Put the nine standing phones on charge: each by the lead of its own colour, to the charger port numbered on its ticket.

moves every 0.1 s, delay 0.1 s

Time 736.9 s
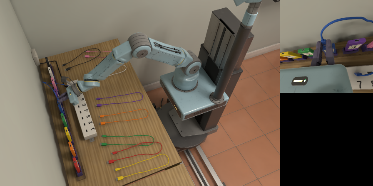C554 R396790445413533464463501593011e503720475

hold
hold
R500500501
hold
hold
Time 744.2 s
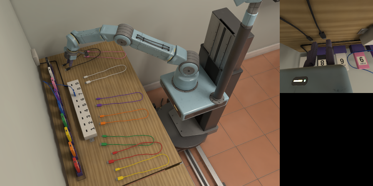C554 R392818532471594481554500416024e482744521

hold
R499503500500499499500
R497507499500497499500
R496512499500496500500
R495515498500496500500
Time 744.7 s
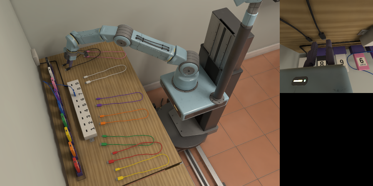C554 R392820531472594481556500417024e481746521

R495515498500497500500
R496513498500498500500
R497507499
R498505499500499500476
R498503500
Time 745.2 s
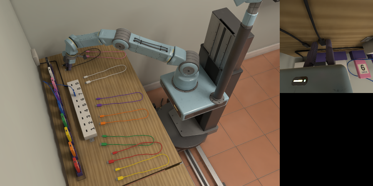C554 R390826530473594480560500420024e479753522

R499501502
hold
R500501501
hold
hold
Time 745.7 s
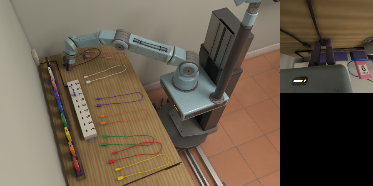C554 R389827531473594479561500421015e478754523

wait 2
R500496500
R501488500500501501500
R502475499501501503500
R505465498503501506500e513463490
R508461497507501511500e520450483
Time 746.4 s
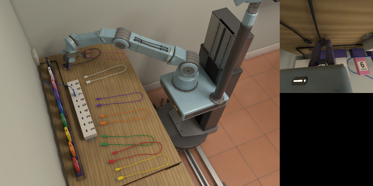C554 R390819531470593481560503420015e482745521

R510460495511501515500
R513467491515494516500
R515476485520484516500
R515483481524476515500
R515489480525473513500
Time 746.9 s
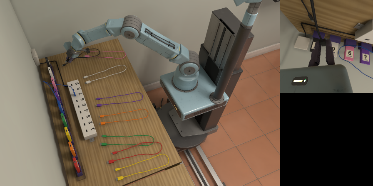C554 R396803527448585497563536431015e494722513

R514493480525472511500
R513494480525472510500
R513496479526471510500
R513498479527471510500
R513498479527472510500
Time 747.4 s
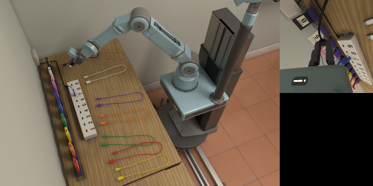C554 R404798515430572501572570497015e504711513

R512499477527472510500
R512499478528473511500
R512500478528474511500e504497482
R510500477529475511500e502499480
R509501478530476512500e500501478
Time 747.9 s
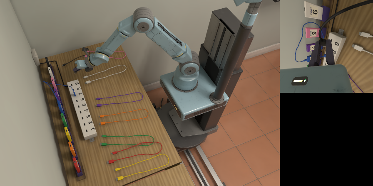C554 R411798503418557495540564566015e508708506

R507503477530475513500e497505477
R504504477529476514500e494508478
R496509478526476514500
R486515480522476512500
R481519485516479510500
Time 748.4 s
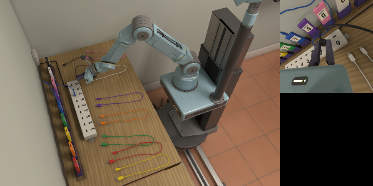C554 R413800490411541481489520597015e505711495

R481520489509484507500
R486517493505490504500
R491513496502496501500
R496507498
R499503500500499500500
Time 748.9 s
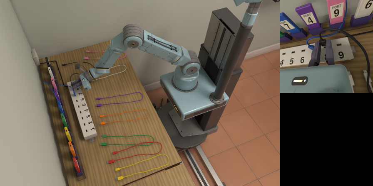C554 R405809484413535465463500593015e494723495

hold
hold
R500502499
R500504499
R500505499
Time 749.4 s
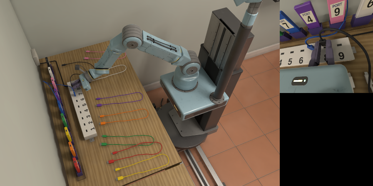C554 R405810484414535464462500592015e494724495

R500504499
R500504500
R500505500
R500506500
R500508500
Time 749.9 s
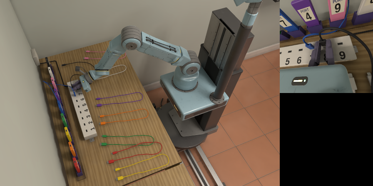C554 R405812484413535464462500592015e492726494

R500511500
R500513500
R500515500
R500518500
hold
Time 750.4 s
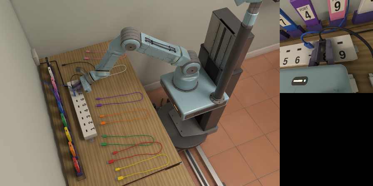C554 R405814484413533464462500592015e491728494

hold
R500509500
R500504500
R500501500
R500499500
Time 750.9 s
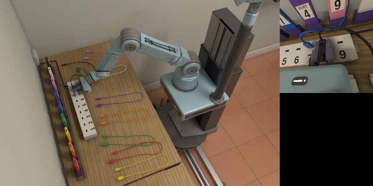C554 R405814484413534464462500592015e491727494

R500498500
hold
hold
R500499500500500501510
R500500500
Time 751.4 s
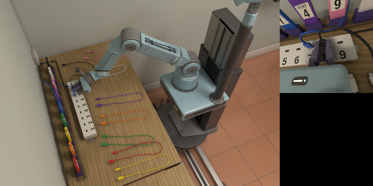C554 R405814484414536464462500592015e492727494

R500500501
R500501502
R503499503
R507498504
R511496505e505492507
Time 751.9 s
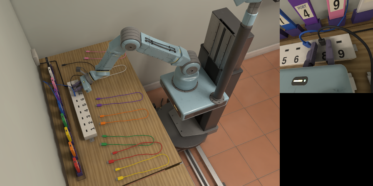C554 R406814485413535464462500592025e492727494

R513495505
R513495506
R511496504
hold
R501499501
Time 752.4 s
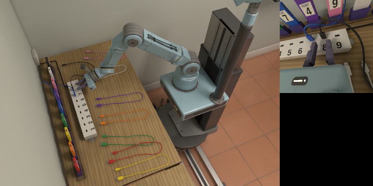C554 R412811488413535464462500592025e495722497

R500500500
hold
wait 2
R500496501498502498495
R499490502496505497500
R498482504493510495500
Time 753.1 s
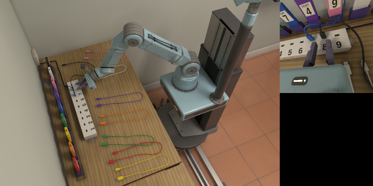C554 R412811488413536465463501593025e495721497

R497476506489514492500
R495471510484518490500
R493469515479523488500
R492473517476524487500
R491476519474525486500
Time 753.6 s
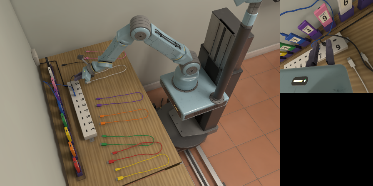C554 R409798492412543481494529596020e505711498

R490483520473525487500
R489486521472526488500
R489490523471526488500
R489493523471526489500
R488497524472527489500
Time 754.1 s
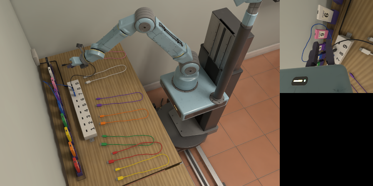C554 R404788504419559496546567559020e509707507

R488500523473528490500
R487501524473528490500
R487503525474528490500e486513500
R487506526474529490500
R487508523475528491500
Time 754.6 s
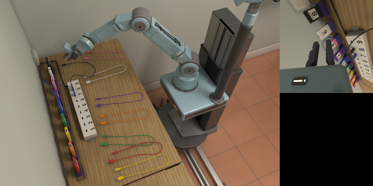C554 R397788518432573502573567487020e503712511

R487510525476528490500
R487514525477527489500
R487520524478525488500
R487526525480522486500
R489532522484515486500
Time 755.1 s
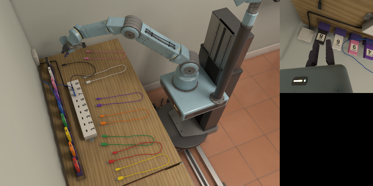C554 R389795531449586497559533427020e491726514

R491536519487508487500
R493535515490501489500
R495533510494496492500
R497526505497494495500
R499516503499495497500
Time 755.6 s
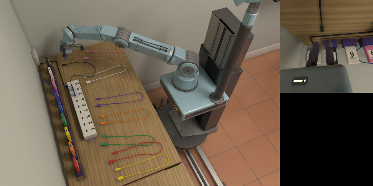C554 R385814540469593483554503416020e479756527

R500507501
R500502500500499500500
hold
hold
R499501500500504500500
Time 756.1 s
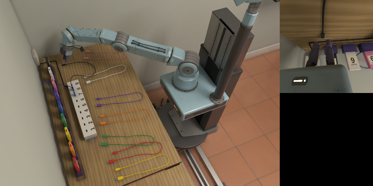C554 R384818541472594480558500418020e477764529

R498502499500508500500
R497504498500513500500
R496506497500518500500
R495510497500516500500
R494514497500511500500
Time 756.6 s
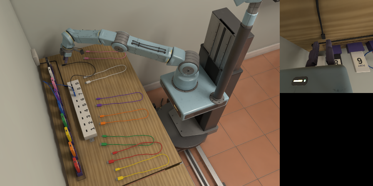C554 R383820540469594486541500409020e477761526

R494515498
R496512498500502500500
R498509500
R498505500500500500480
R498503502
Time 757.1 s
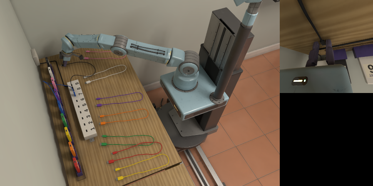C554 R381826539467594489531500405020e476767524

R498501502
R499501500
hold
hold
hold
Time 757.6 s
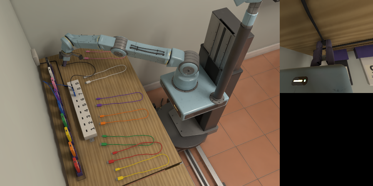C554 R380827540467594489531500405011e475769525

hold
R501496500
R501488500500500501500
R502475501501502504500
R503466502502504506500
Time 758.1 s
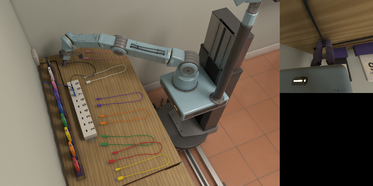C554 R380823540466593490531501405011e476767525

R504461503505507509500
R504461504508509512500
R505459504513510514500e519449468
R506458506519510514500e519458458
R505460506525503512500e516470457
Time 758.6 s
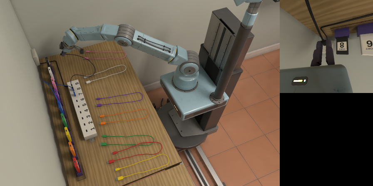C554 R383799543445582515512525404011e486734510

R503466504531492508500
R500474502534483503500
R498481499535477498500
R496487498535473495500
R495491496534471495500
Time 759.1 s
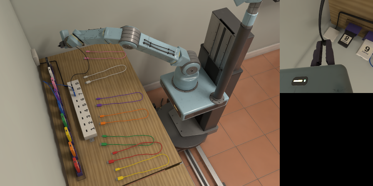C554 R383786543432563538533572439011e490728498

R494494496532471495500
R494496495532471494500
R493497495532471495500
R493498493533470496500
R493499494533471497500
